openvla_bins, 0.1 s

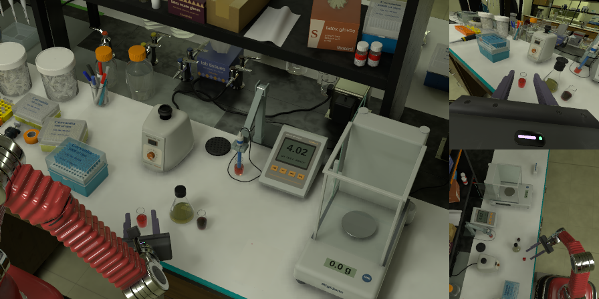R -209 170 1538, -15 -42 90, 99 -11 11, 52. Camera 2205, 1 -71 -71

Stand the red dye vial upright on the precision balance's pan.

127 129 135 128 128 128 104
